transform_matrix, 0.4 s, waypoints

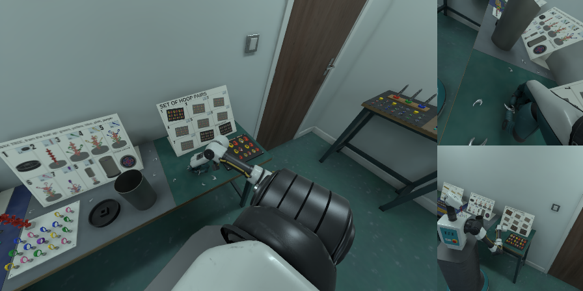R 397 -311 1, 0 1 -100, 72 69 0, 4, tips 18 33 106, 18 61 108, 7 43 74, -10 40 66, -22 39 60. Base. Head -48 47. Camera 47 -65 664, 45 -51 -74, -75 -66 0
matrix: -0.690 0.724 -0.003 0.397 0.724 0.690 0.005 -0.311 0.006 0.001 -1.000 0.001; gripper: 0.004; thumb: 0.018 0.033 0.106; index: 0.018 0.061 0.108; middle: 0.007 0.043 0.074; ring: -0.010 0.040 0.066; little: -0.022 0.039 0.060
base: 0.000 0.000 0.000
head: -0.846 0.819

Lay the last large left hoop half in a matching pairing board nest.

matrix: -0.691 0.722 -0.001 0.396 0.722 0.691 0.003 -0.311 0.003 0.001 -1.000 -0.005; gripper: 0.005; thumb: 0.018 0.032 0.107; middle: 0.007 0.043 0.073; little: -0.021 0.039 0.060
